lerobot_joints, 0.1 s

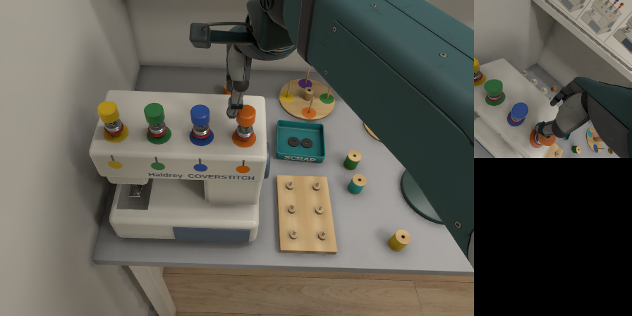R joints 24 14 84 52 18, 587 -211 294, -1 21 -98, 77 -62 -14, 30, tips 20 14 125, 15 74 126, 7 43 74. Torso joints 470. Base. Camera 318 71 687, 38 -43 -82, -71 -71 4
{"j1.pos": 24.4, "j2.pos": 13.9, "j3.pos": 84.2, "j4.pos": 52.0, "j5.pos": 18.1, "grip.pos": 31, "thumb_x.pos": 19.6, "thumb_y.pos": 14.1, "thumb_z.pos": 124.8, "index_x.pos": 15.0, "index_y.pos": 74.4, "index_z.pos": 125.6, "middle_x.pos": 6.6, "middle_y.pos": 43.1, "middle_z.pos": 74.2, "t1.pos": 470.0, "forward.pos": 0.0, "left.pos": 0.0, "turn_left.pos": 0.0}

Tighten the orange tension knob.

{"j1.pos": 26.4, "j2.pos": 14.2, "j3.pos": 83.8, "j4.pos": 52.1, "j5.pos": 18.1, "grip.pos": 21, "thumb_x.pos": 14.8, "thumb_y.pos": 24.2, "thumb_z.pos": 123.8, "index_x.pos": 15.0, "index_y.pos": 75.1, "index_z.pos": 125.5, "middle_x.pos": 6.6, "middle_y.pos": 43.4, "middle_z.pos": 73.9, "t1.pos": 469.9, "forward.pos": 0.0, "left.pos": 0.0, "turn_left.pos": 0.0}
